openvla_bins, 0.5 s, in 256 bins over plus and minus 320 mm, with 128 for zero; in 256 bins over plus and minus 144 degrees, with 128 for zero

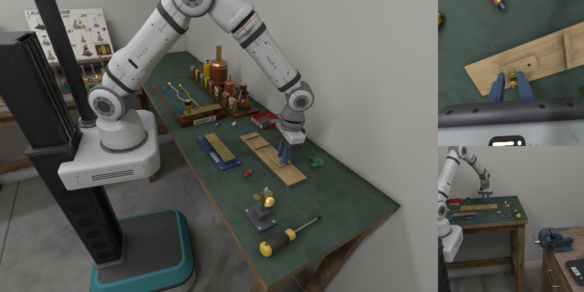R 220 36 777, -3 79 61, -21 -60 77, 22. Camera 1426, 3 -79 -61

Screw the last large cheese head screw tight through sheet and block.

128 130 130 128 128 128 50
